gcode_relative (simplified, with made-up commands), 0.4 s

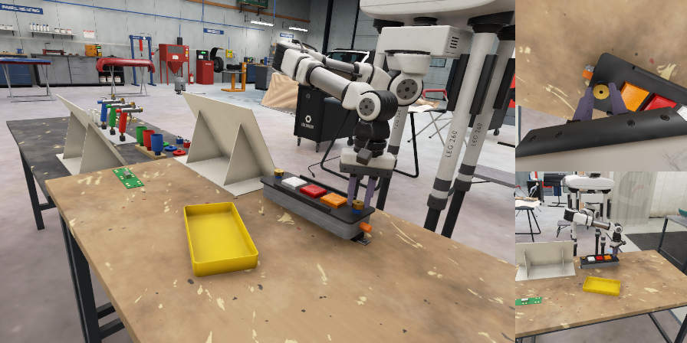R 601 130 98, 1 1 -100, 61 -79 0, 27. Base. Camera 1220 460 407, -62 -70 -36, -76 65 6

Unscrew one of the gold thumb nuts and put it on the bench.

G91 G1 X-0.1 Y0.3 Z0.2 A-0.5 B-0.1 C49.9 S21.5
